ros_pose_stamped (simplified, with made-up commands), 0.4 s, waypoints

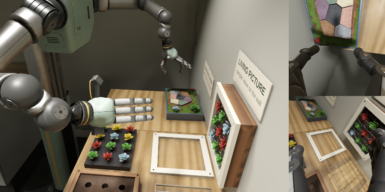R 464 -472 355, 56 74 -36, 81 -41 42, 126, tips 0 -75 145, 23 74 147, 0 74 147, -23 74 147. L 565 223 199, 28 2 -96, -96 2 -28, 66, tips 0 42 145, 23 -102 129, 0 -41 147, -23 -99 133. Base. Camera 600 -1016 721, -14 86 -49, 98 17 1
right_pose: {position: {x: 0.4639, y: -0.4725, z: 0.3551}, orientation: {x: -0.633, y: -0.530, z: -0.549, w: 0.128}}
right_gripper: {position: 0.1261}
right_thumb: {thumb_x: 0.0000, thumb_y: -0.0753, thumb_z: 0.1451}
right_index: {index_x: 0.0230, index_y: 0.0736, index_z: 0.1467}
right_middle: {middle_x: 0.0000, middle_y: 0.0736, middle_z: 0.1467}
right_ring: {ring_x: -0.0230, ring_y: 0.0736, ring_z: 0.1467}
left_pose: {position: {x: 0.5647, y: 0.2228, z: 0.1992}, orientation: {x: -0.695, y: 0.705, z: -0.090, w: 0.109}}
left_gripper: {position: 0.0659}
left_thumb: {thumb_x: 0.0000, thumb_y: 0.0423, thumb_z: 0.1453}
left_index: {index_x: 0.0230, index_y: -0.1022, index_z: 0.1293}
left_middle: {middle_x: 0.0000, middle_y: -0.0414, middle_z: 0.1472}
left_ring: {ring_x: -0.0230, ring_y: -0.0988, ring_z: 0.1325}
base: {forward: 0.0000, left: 0.0000, turn_left: 0.000}

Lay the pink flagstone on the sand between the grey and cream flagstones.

right_pose: {position: {x: 0.4633, y: -0.4715, z: 0.3552}, orientation: {x: -0.634, y: -0.530, z: -0.548, w: 0.127}}
left_pose: {position: {x: 0.5391, y: 0.3093, z: 0.2126}, orientation: {x: -0.687, y: 0.697, z: -0.115, w: 0.170}}
left_gripper: {position: 0.0995}
left_thumb: {thumb_x: 0.0000, thumb_y: 0.0595, thumb_z: 0.1444}
left_index: {index_x: 0.0230, index_y: -0.1020, index_z: 0.1296}
left_middle: {middle_x: 0.0000, middle_y: -0.0581, middle_z: 0.1463}
left_ring: {ring_x: -0.0230, ring_y: -0.1033, ring_z: 0.1282}
base: {forward: -0.0001, left: 0.0000, turn_left: 0.000}
